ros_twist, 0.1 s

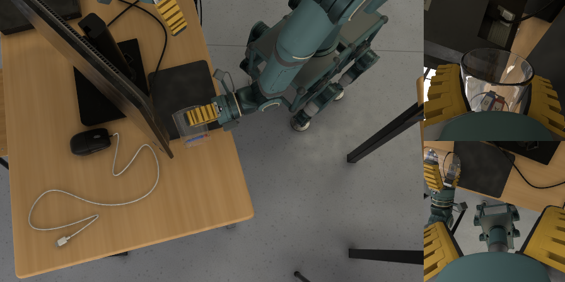R 619 -60 1088, 0 0 -100, 0 -100 0, 87. L 682 82 863, 90 -41 -13, -23 -21 -95, 68. Camera 815 366 1643, -17 -25 -95, -75 66 -4

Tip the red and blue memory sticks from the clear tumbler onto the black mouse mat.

right_twist: {linear: {x: 0.000, y: 0.001, z: 0.000}, angular: {x: 0.00, y: 0.00, z: 0.00}}
right_gripper: {position: 0.087}
left_twist: {linear: {x: -0.020, y: -0.029, z: -0.027}, angular: {x: 0.55, y: -0.28, z: -0.08}}
left_gripper: {position: 0.058}
